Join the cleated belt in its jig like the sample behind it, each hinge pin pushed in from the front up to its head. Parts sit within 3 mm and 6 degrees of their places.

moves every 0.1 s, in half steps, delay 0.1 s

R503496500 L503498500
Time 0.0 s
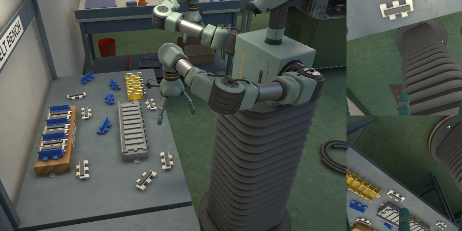C535 R527663669500600500543500410142t500418647i571541647m429541647e488617614 L497673498500600500457500590142t500582647i571459647m429459647e539621441

hold
hold
R504498498
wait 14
Rt500501500i499500500m501500500 L506498495t500499500i499501500m501501500
Rt500509500i492496500m508496500 L516498482t500491500i492505500m508505500
Rt500512500i490494500m510494500 L530498462t500488500i490506500m510506500
Rt500511500i491494500m509494500 L551500433t500489500i490505500m510505500
Rt500508499i491495499m509495499 L570502407t500492500i490505500m510505500
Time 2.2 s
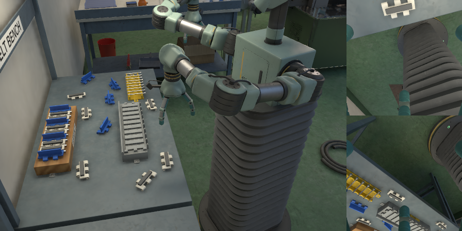C535 R527663670500600500543500410128t500428647i562536647m438536647e488617614 L500673495500600500457500590128t500572647i562464647m438464647e542621436

Rt500506500i491495500m509495500 L586504385t500494500i490505500m510505500
Rt500505500i491495500m509495500 L596504372t500495500i490506500m510506500
Rt500506500i490494500m510494500 L599506367t500495500i491506500m509506500e612514386
Rt500507500i490494500m510494500 L602506366t500493500i490506500m510506500e625512393
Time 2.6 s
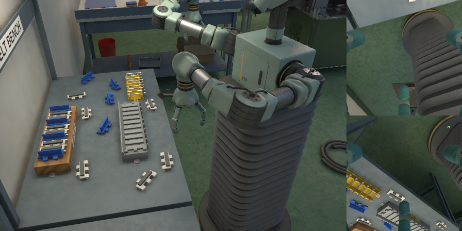C535 R527663669500600500543500410109t500435647i553531647m447531647e488617614 L512674479500600500457500590107t500565647i552469647m448469647e553622421

Rt500508500i490494500m510494500 L602506366t500492500i490506500m510506500e633516402
Rt500508500i490494498m510494498 L602504366t500491499i490506498m510506498
Rt500508500i490494494m510494494 L603504365t500491500i490506494m510506494
Rt500508500i490494490m510494490 L602506364t500492500i490506490m510506490
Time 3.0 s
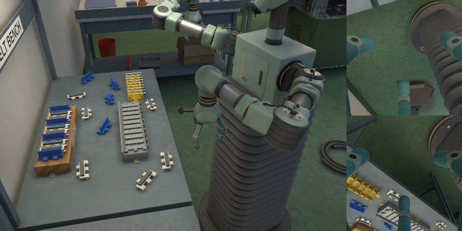C535 R527663669500600500543500410085t500444647i541524646m459524646e488617614 L528675456500600500457500590083t500556647i541477647m459477647e576624404

Rt500508500i489494488m511494488 L602506364t500492500i489506488m511506488
Rt500512494i490494491m510494491 L600506365t500488494i490506491m510506491
Rt500512491i496498495m504498495 L602506366t500488490i497502495m503502495
Rt500511489i497498499m503498499 L601506368t500488488i498501498m502501498
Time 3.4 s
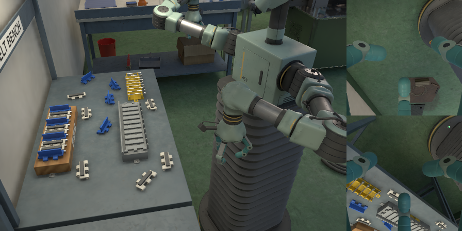C535 R527663669500600500543500410056t500456646i527516634m473516634e488617614 L545677433500600500457500590055t500544645i527484634m473484634e604626394

Rt500512491i498499500m502499500 L595506376t500488491i498501500m502501500
Rt500509496i497498499m503498499 L584504388t500491497i497502499m503502499
Rt500506500i488493494m512493494 L565502414t500495502i488507494m512507494
Rt500496502i499500500m501500500 L547502438t500505503i499500500m501500500
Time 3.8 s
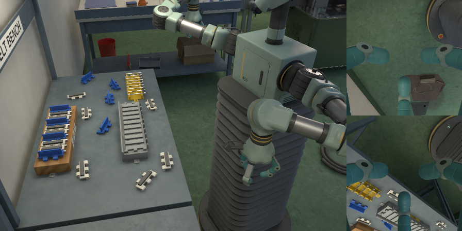C535 R528662669500600500543500410039t500472634i523514632m477514632e488617614 L563678410500600501457499590038t500528634i524487632m476487632e632630394

Rt500498498i502501501m498501501 L526500467t500502498
Rt500500498 Lt500498497i505497503m495497503
Rt500504498 Lt500496497
Rt500503499
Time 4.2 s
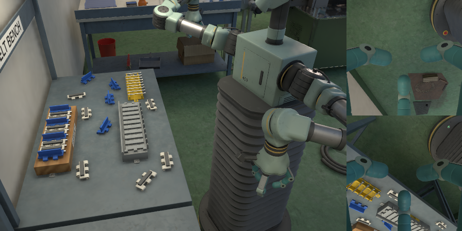C535 R527662669500600500543500410039t500471633i523513632m477513632e488617614 L567678404500600500457500590038t500528633i523487632m477487632e636631395

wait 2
L503498500
hold
R504496501
hold
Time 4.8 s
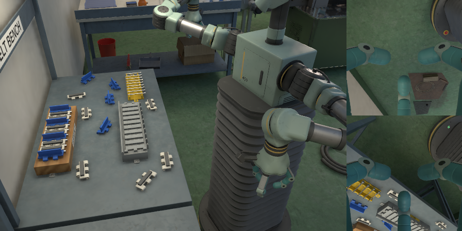C535 R527662669500600500543500410038t500473632i523513632m477513632e488617614 L567678404500600500457500590037t500527633i523487632m477486632e636631395

hold
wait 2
R504496501
R507492497501504496500
R509486494501510491500
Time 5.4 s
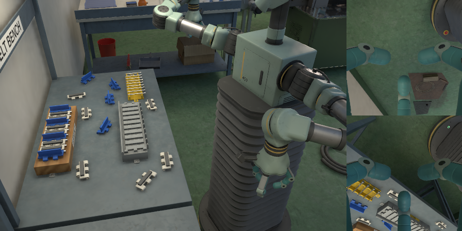C535 R528662669500600500543500410038t500473632i523513632m477513632e488617614 L567678404500600500457500590037t500527633i523487632m477486632e636631395

R514478488503516485500
R516468482504522481500
R520458475508528476500
R521450468510534470500
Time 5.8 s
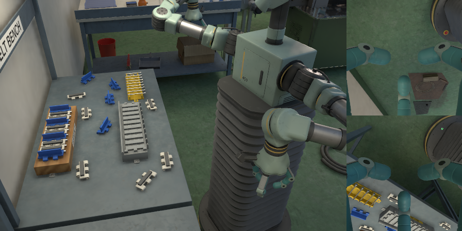C535 R530658667509600502534498406038t500473632i523513632m477513632e487618612 L567678404500600500457500590037t500527633i523487632m477486632e636631395

R524442460516540465500
R524436450519546460500
R521430441526554457500
R517424429533560455500
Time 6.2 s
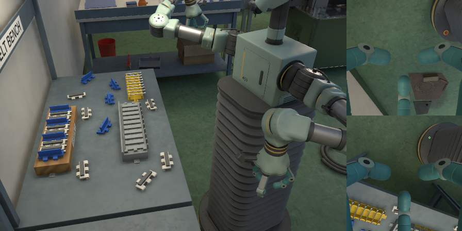C535 R535647659533594507507505400038t500473632i523513632m477513632e483626604 L567678404500600500457500590037t500527633i523487632m477486632e636631395

R511420417541566453500
R505418402550570452500
R498420387560572452500
R490426374571574453500
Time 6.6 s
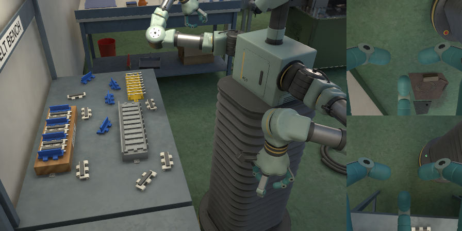C535 R537633643561578513474535410038t500473632i523513632m477513632e481638594 L567678404500600500457500590037t500527633i523487632m477486632e636631395

R483434359583576454500
R480446344593574457500e510612425
R475462331604572459500e518614424
R474482318615568465500e529620422
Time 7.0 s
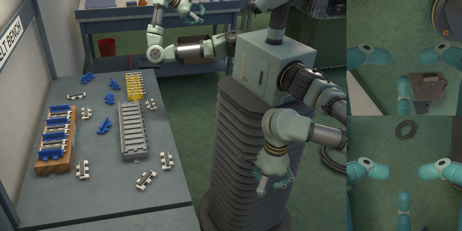C535 R534624622582555516459575449038t500473632i523513632m477513632e481652586 L567678404500600500457500590037t500527633i523487632m477486632e636631395

R478500309624566469500e539622429
R489514307634562476500e544612443
R505524313640560488500e540590462
R520528326642560502500e528560486
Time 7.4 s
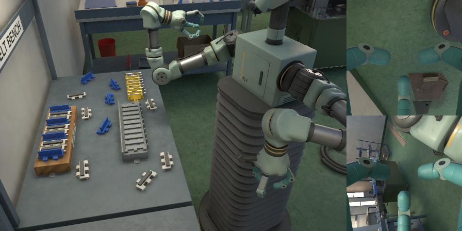C535 R532623586595527513470587538038t500473632i523513632m477513632e488676573 L567679404500600500457500590037t500527633i523487632m477486632e636631395

R530532344643560515500e511526508 L502496504
R533538356640562525500e498498520
R527544361635566529500e489478519
R515546357630570532500e481462509
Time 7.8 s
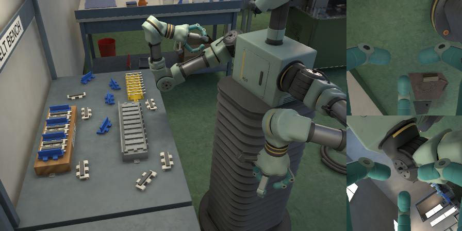C535 R536629562595530505484535592038t500473632i523513632m477513632e490679574 L567679404500600500457500590037t500527633i523487632m477486632e636631395

R502546351622574532500e478450496
R491548345615578532500e476440485
R482554348609582534500e478436476
R474562355603586535500e481434469
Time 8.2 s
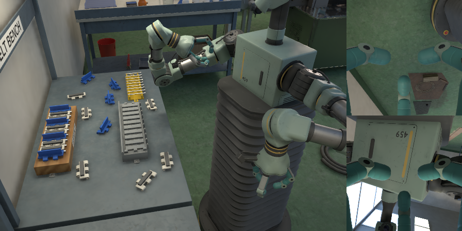C535 R536638536587548495524466591038t500473632i523513632m477513632e487672573 L567678404500600500457500590037t500527633i523487632m477486632e636631395

R465570368596588538500
R456576384587590541500
R447578400578590542500
R441576415570588543500
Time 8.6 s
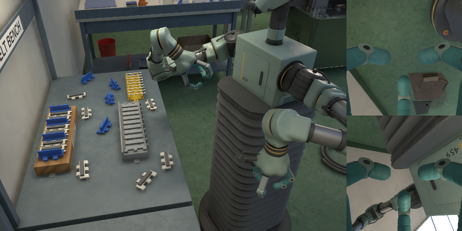C535 R530651514570571489569438538038t500473632i523513632m477513632e484662568 L567679404500600500457500590037t500527633i523487632m477486632e636631395

R433572429561586545500
R428568443553582546500
R426562456544578545500
R426554466535574543500
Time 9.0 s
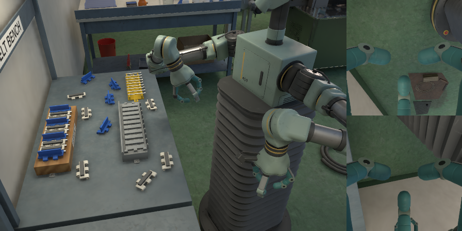C535 R517666500540591491587459473038t500473632i523513632m477513632e483650563 L567679404500600500457500590037t500527633i523487632m477486632e636631395

R429544475529568541500
R433536483525560538500
R438530490520552534500
R445522494515544531500
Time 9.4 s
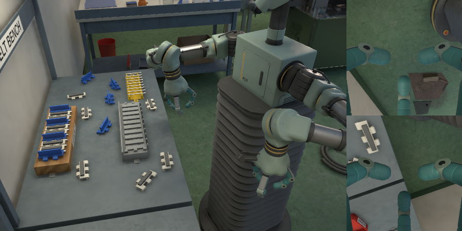C535 R504673496516599496577485437038t500473632i523513632m477513632e482644561 L567679404500600500457500590037t500527633i523487632m477486632e636631395

R452516498510536527500
R463510500506528522500
R474506501504520515500
R484504501503512510500
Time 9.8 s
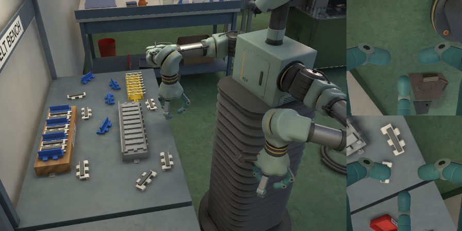C535 R497676496502600500565498424038t500473632i523513632m477513632e482641561 L567679404500600500457500590037t500527633i523487632m477486632e636631395

R493500503
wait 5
R499498504
hold
hold
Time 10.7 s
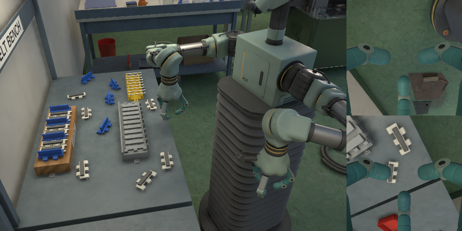C535 R495676495500600500563500422038t500473632i523513632m477513632e482641560 L567679404500600500457500590037t500527633i523487632m477486632e636631395

hold
R502498504 L500498503
R502508504e500506500 L500508503e496510499
R502526504e500524500 L500526503e496526499
R502546504e500544500 L502544504e497546500
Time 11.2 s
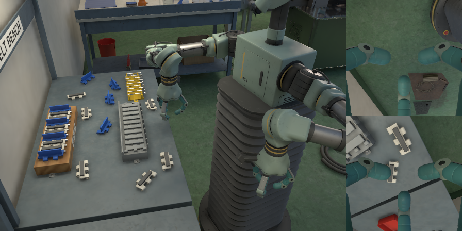C535 R495677496500600500563500422038t500473632i523513632m477513632e482642561 L567679404500600500457500590037t500527633i523487632m477486632e636633395

R502560504e501560498 L502558504e497558500
R500564503e501566498 L500562503e497562500
R500560503e501564498 L500560503e496562499
R500548503e500554497 L500548503e496558499
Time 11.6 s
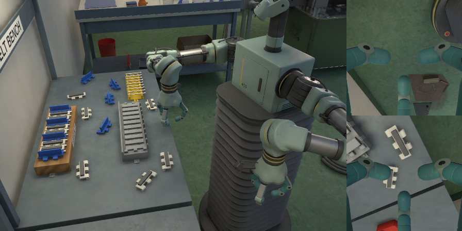C535 R495686496500600500563500422038t500473632i523513632m477513632e482650561 L567688404500600500457500590037t500527633i523487632m477486632e636640395

R502530504 L502530504e496540499
hold
hold
hold
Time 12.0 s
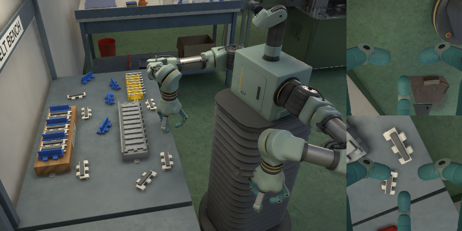C535 R495693496500600500563500422038t500473632i523513632m477513632e482657561 L567695404500600500457500590037t500527633i523487632m477486632e636648395

hold
hold
hold
B501499501
B505492510
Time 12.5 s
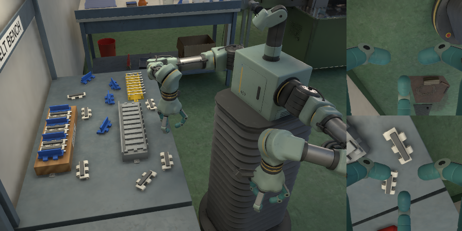C535 R495693496500600500563500422038t500473632i523513632m477513632e482657561 L567695404500600500457500590037t500527633i523487632m477486632e636648395

R500498503 B513481526
L496496505 B521469543
B529460555
B534453563
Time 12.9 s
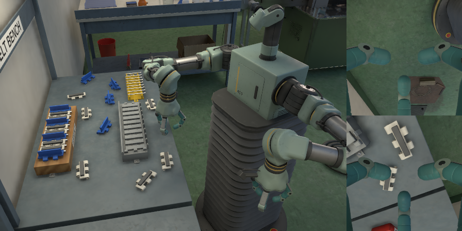C535 R491693491500600500570501428038t500473632i523513632m477513632e468657555 L570695406500600500449500586037t500527633i523487632m477486632e638647406

B536451568
B534453567
B531458560
B525465548
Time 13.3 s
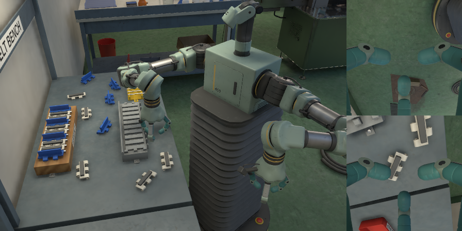C535 R477693482501600500582500443038t500473632i523513632m477513632e445657539 L572695414501600500434500575037t500527633i523487632m477486632e642648426

B517476533
B507489516
hold
hold
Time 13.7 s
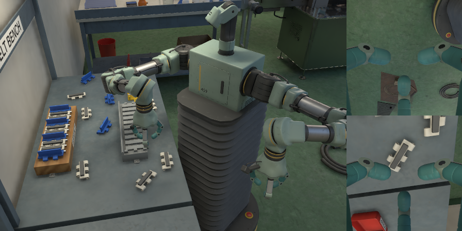C535 R473693477501600500587500450038t500473632i523513632m477513632e439657533 L573695417501600500428501569037t500527633i523487632m477486632e642648433

hold
hold
hold
hold
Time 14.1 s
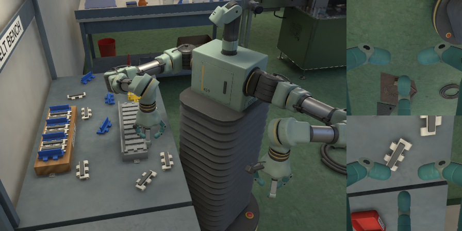C535 R476693477500600500587500450038t500473632i523513632m477513632e439657533 L576695416500600500428500569037t500527633i523487632m477486632e642648433

hold
hold
hold
hold
